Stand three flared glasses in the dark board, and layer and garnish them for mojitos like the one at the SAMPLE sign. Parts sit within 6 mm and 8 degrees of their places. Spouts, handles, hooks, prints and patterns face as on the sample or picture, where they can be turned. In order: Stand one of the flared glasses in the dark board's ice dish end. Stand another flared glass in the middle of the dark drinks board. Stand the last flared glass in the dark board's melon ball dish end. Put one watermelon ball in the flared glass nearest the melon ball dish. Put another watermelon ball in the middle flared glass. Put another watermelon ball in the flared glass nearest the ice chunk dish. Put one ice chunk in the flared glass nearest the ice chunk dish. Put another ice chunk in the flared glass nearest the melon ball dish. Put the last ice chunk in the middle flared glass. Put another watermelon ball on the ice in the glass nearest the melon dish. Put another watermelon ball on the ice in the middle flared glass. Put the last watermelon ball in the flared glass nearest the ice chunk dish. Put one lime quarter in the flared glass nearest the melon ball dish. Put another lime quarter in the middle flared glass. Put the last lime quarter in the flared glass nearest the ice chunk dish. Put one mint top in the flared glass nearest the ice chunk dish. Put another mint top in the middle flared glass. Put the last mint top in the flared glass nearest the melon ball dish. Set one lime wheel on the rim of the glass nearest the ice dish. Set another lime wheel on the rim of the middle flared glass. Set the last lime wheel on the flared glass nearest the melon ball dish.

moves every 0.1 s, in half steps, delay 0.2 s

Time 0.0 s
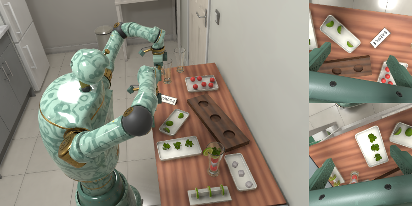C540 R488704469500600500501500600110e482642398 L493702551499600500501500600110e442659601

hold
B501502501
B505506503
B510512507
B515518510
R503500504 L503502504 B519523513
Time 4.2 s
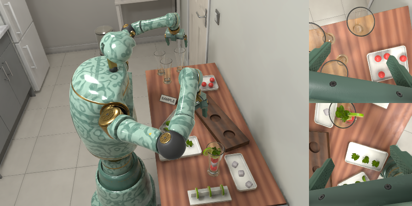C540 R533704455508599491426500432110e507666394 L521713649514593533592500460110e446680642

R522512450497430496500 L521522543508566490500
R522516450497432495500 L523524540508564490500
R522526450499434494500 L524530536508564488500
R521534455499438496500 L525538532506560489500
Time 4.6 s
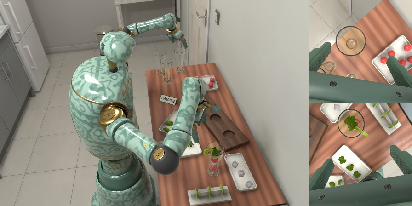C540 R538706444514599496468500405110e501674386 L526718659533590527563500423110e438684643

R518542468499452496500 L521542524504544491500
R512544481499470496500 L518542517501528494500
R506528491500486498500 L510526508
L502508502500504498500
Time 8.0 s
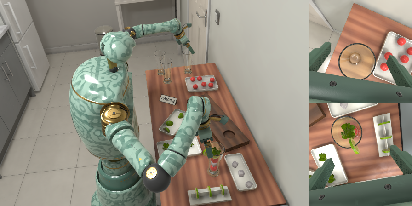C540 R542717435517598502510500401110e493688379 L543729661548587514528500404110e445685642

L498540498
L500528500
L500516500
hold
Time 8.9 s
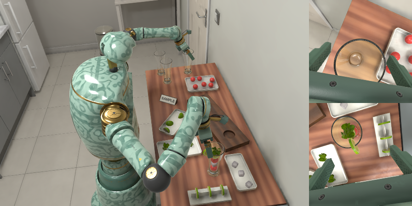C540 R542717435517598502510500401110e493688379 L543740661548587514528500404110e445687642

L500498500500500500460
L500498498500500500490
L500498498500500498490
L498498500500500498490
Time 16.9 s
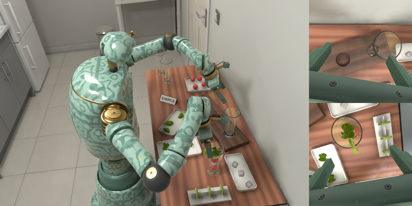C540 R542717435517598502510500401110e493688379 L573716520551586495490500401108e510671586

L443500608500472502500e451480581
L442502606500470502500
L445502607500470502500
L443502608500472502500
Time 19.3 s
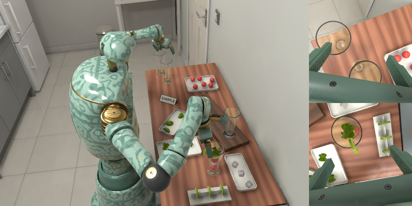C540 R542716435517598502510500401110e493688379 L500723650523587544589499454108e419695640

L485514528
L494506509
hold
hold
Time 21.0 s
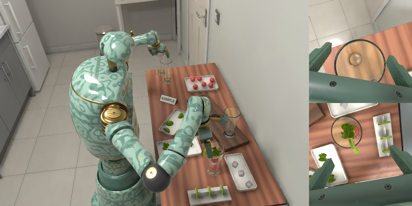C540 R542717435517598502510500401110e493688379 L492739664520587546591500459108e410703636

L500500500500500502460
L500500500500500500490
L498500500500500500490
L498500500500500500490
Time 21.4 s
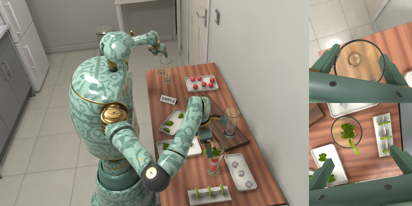C540 R542717435517598502510500401110e493688379 L492739664520587546591500459079e410703636

hold
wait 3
L500474500e507500503
L500448500e511492506
L507432496e520484510
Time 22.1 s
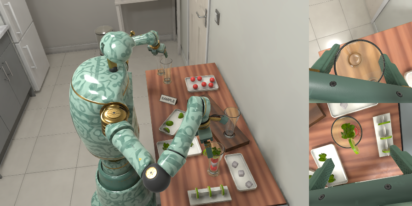C540 R542717435517598502510500401110e493688379 L492739664521587546591500459079e409703636

L517432494
L549442488502504500500
L577458478500506500500
L598468470500512498500
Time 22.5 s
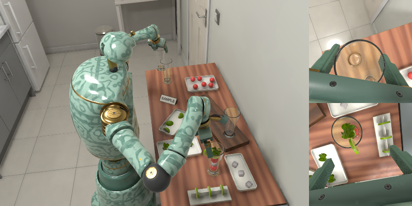C540 R542716435517598502510500401110e493688379 L494728664520587545591500459079e413700638

L605472462500516498500
L605476456502520500500
L604478450502520500500
L603482444500522500500
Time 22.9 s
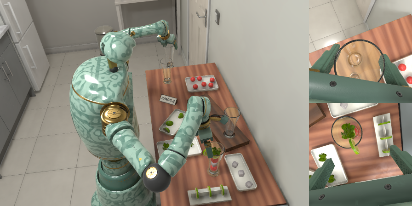C540 R543717435517598502510500401110e493688379 L512721659524587544588500452079e429688642

L600484439500522498500e585450485
L595484434500522498500e580448480
L589482428500522498500e583458475
L582486420500522500500e578470472
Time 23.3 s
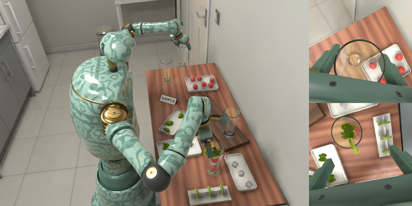C540 R543717435517598502510500401110e493688379 L534718648530587540580500440079e448678642

L578486412500522500500e573472469
L568486406500522498500e568474465
L559488402500522498500e564474462
L550492396502522500500
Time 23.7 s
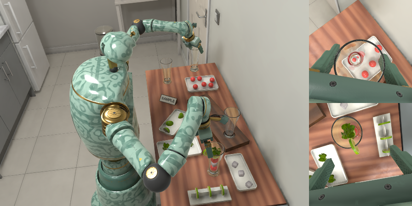C540 R543717435517598502510500401110e493688379 L553716632535587535570500428079e464670636

L541490392500522500500
L526492386500520500500
L513494385500520498500
L503498385500522498500
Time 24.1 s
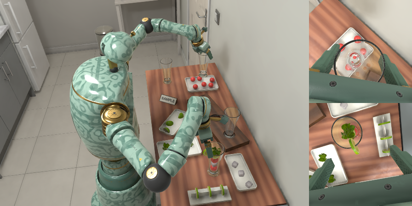C540 R543717435517598502510500401110e493688379 L564714611540587529558500418079e477666628

L495498385500522500500e532480465
L484500385500520500500e531480463
L474500385500520500500e527480464
L467504388498522500500e527486464
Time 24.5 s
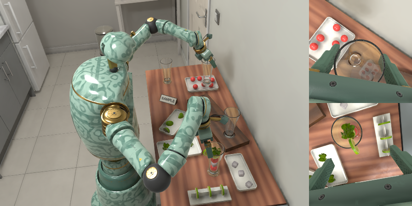C540 R543717435517598502510500401110e493688379 L566714587545586523545500411079e486663620

L461504392500522500500e525482462
L454506395500522500500e524480458
L450508396500520500500
L446512399498520502500
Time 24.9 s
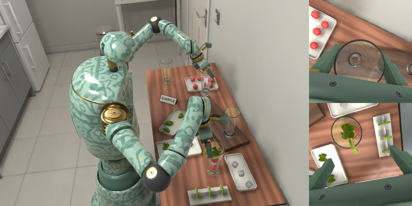C540 R543717435517598502510500401110e493688379 L560715563548586516531500405079e492659612

L443516401500520502500
L440522408500516500500
L442528416500512500500
L457532439498508500500
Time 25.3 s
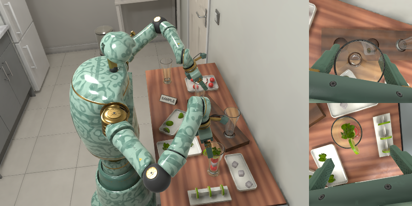C540 R543717435517598502510500401110e493688379 L550718542549587509517500401079e497656603

L474532462
L489520486
L495506497
hold
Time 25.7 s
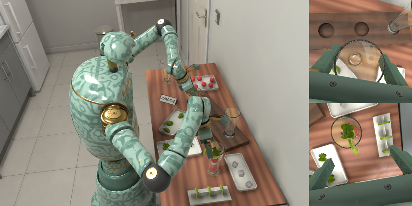C540 R542717435517598502510500401110e493688379 L541725528550586505511500401079e502656593

hold
L525498503
L554500505
L581502508
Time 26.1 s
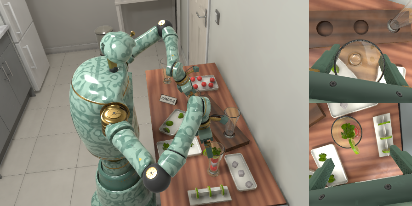C540 R542717435517598502510500401110e493688379 L541726527550587505511500401079e503656593

L598502510
L602502512
L594506511
L569510508
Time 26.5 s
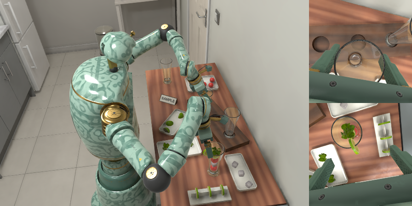C540 R543717435517598502510500401110e493688379 L559727529549587505511500401079e505662592

L540516504
L515520501
L502522500
L498524500
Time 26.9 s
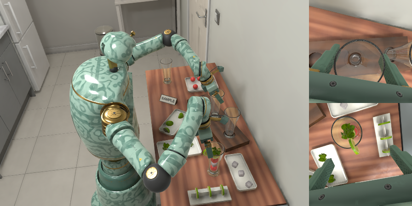C540 R543717435517598502510500401110e493688379 L572731531550587505511500401079e508669590

L498522500
L498512500
hold
hold
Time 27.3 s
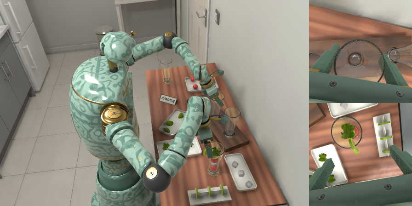C540 R543717435517598502510500401110e493688379 L572736531550586505511499401079e509672589

L498502500500500502529
hold
hold
hold
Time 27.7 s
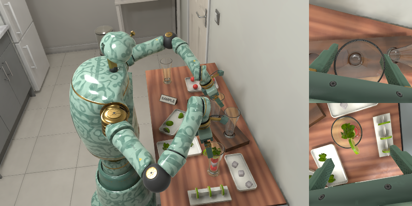C540 R542717435517598502510500401110e493688379 L572736531550587505511500401100e509672589

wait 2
L500472500
L498446500
L496428503
L492426510
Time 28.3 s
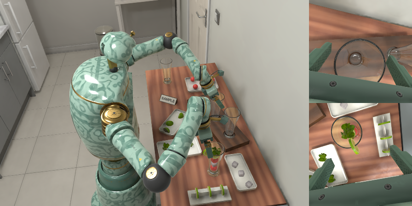C540 R543717435517598502510500401110e493688379 L572735531549587505511500401108e509672589

L478436533e474456534
L462452561
L448470582
L439486592500500500500
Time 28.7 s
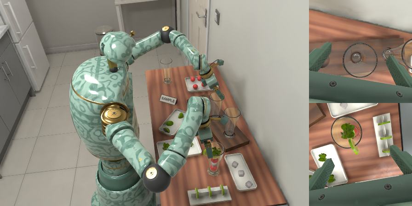C540 R543717435517598502510500401110e493688379 L570720534550587505511500401108e505663593

L438492596
L439496598
L439500598
L438504596
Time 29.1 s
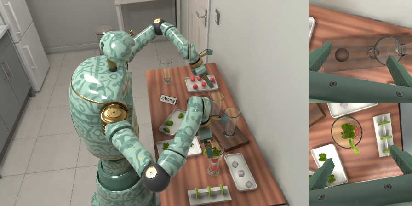C540 R543717435517598502510500401110e493688379 L558716552550586505510499401108e494661611

L438506596
L437506599
L437508599
L438508596
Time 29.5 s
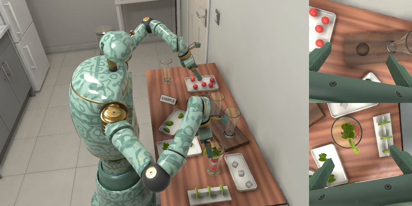C540 R542717435517598502510500401110e493688379 L545716571550586505510499401108e476665628

L438510596
L439512598502500502500
L439514598
L439514598
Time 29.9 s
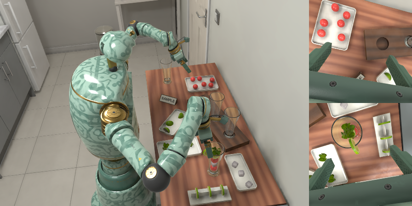C540 R542717435517598502510500401110e493688379 L532717591550586504510499401108e454675640

L439516598e391560498
L440518596e400562490
L444522593e410564482
L449524588e422552479
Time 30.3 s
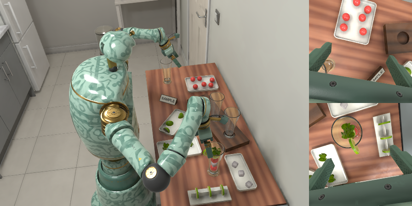C540 R542717435517598502510500401110e493688379 L519720612550586505510500400108e429687643

L461526567
L475528546
L491516524
hold
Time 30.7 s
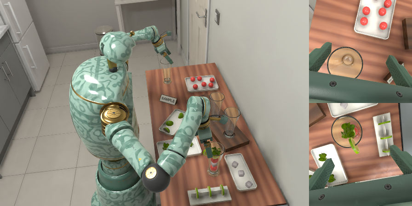C540 R542717435517598502510500401110e493688379 L508725629550586504510499400108e413698638

hold
hold
hold
hold
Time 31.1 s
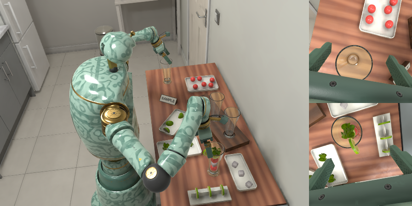C540 R542717435517598502510500401110e493688379 L507727632550587505510500400108e411699638

L495510505
L489522508
L489536508
L495544503e488514492
L500544500e491516494
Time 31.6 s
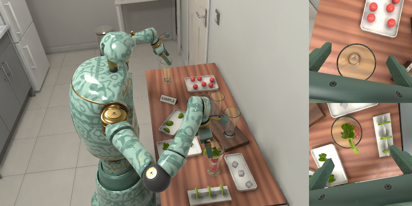C540 R542717435517598502510500401110e493688379 L506731633550587505510500401108e409700637

L500534500e493512495
L500520500
hold
hold
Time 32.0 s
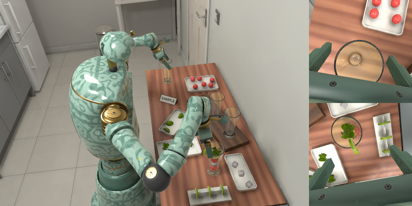C540 R542717435517598502510500401110e493688379 L506739633550587505510500401108e407703636

hold
L498498500500500500460
L498498500500500500460
L500500500500498500460
L500500498500500500460
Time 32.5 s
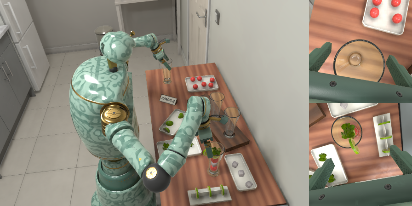C540 R542717435517598502510500401110e493688379 L506739633550587505510500401093e407703636

L500500498502500500490
L500500500500500500490
L500500500500500500490
hold
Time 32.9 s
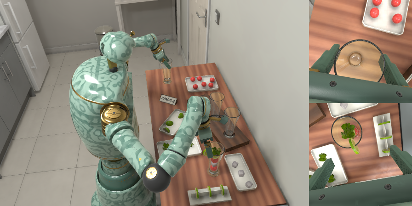C540 R542717435517598502510500401110e493688379 L506739633550587505510500401079e407703636

hold
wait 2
L498476500
L498450500
L501422496500498500500e520484510
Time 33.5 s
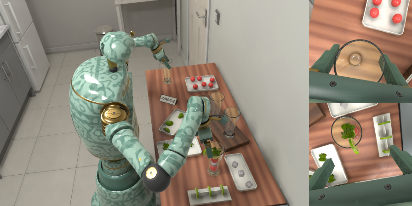C540 R542717435517598502510500401110e493688379 L506739633550587505510500401079e407702636

L505406485e528478515
L512412461502492498500e536468517
L519430433502488498500e551460520
L525454411500484498500
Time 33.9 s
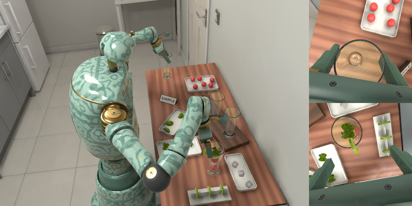C540 R542717435517598502510500401110e493688379 L506726632549587505511500401079e411699638

L529476402500482500500
L532490399500482500500
L530498398500482498500
L528504396498482498500
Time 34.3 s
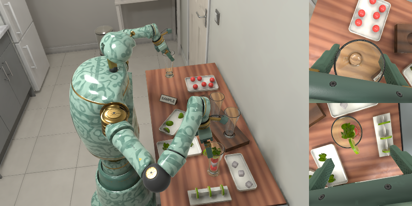C540 R542717435517598502510500401110e493688379 L511716616548587511522500403079e424690642

L528506396498482500500e625438482
L528510398498482500500
L526512401500482500500
L526516399500482500500
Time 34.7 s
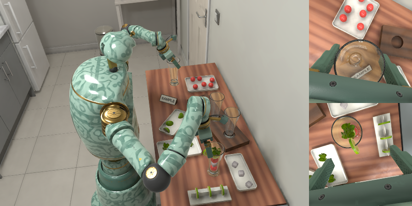C540 R542716435517598502510500401110e493688379 L518717594547587517535500406079e448678641

L528516398498482500500
L526516401498482500500
L526516401498482500500
L525516403500484500500
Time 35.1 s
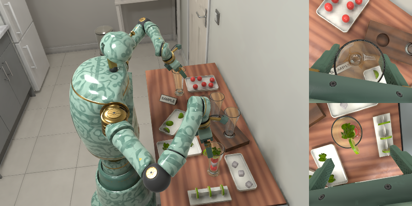C540 R542717435517598502510500401110e493688379 L524720574544587524547500412079e476666628

L524516407500486500500
L520514427
L514508448498496500500
L507502474
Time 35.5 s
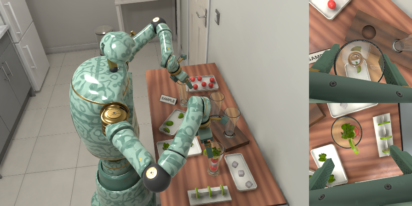C540 R543717435517598502510500401110e493688379 L530724554541586529557501418079e496658606

L502498491
hold
hold
L519498514
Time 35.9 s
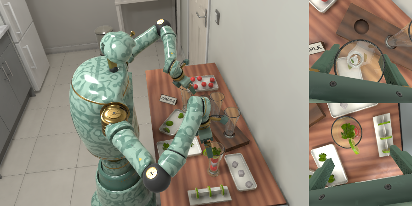C540 R542717435517598502510500401110e493688379 L532726546540587529559500419079e500658599

L543500532
L569502549
L583502558
L586504562500500498500
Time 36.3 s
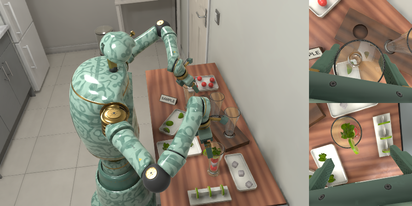C540 R542717435517598502510500401110e493688379 L538726551540587529559500419079e500660602

L579506557
L560510543
L536516525
L514520509
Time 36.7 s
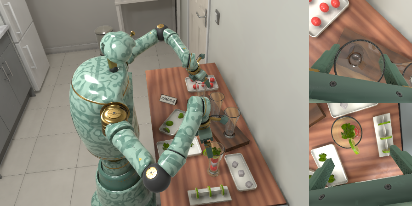C540 R542717435517598502510500401110e493688379 L556728563540587529559500419079e498669609

L502522502
L498524498
L498524498
hold
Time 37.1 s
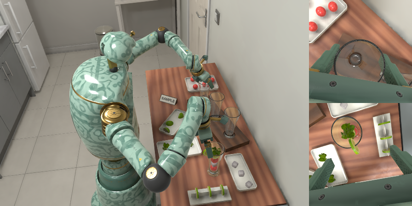C540 R542716435517598502510500401110e493688379 L559732565541586529559500419079e499673610

L500524502
hold
L500524502
L500522502
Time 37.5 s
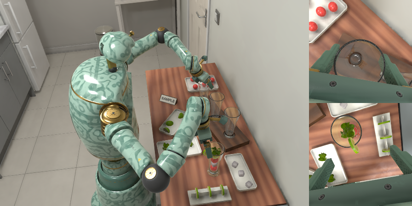C540 R542717434518598502510500401110e493688379 L558733565542586530559500419079e499674609

L502506502
L503492504
L498488502
L492488500
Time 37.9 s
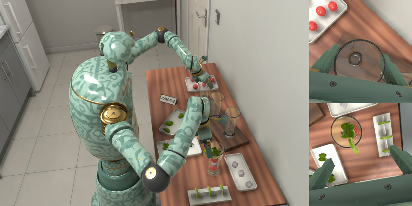C540 R542717435517598502510500401110e493688379 L558733565541586530559500419079e499674609

L491494498
L498502498
L500510500
L498514500
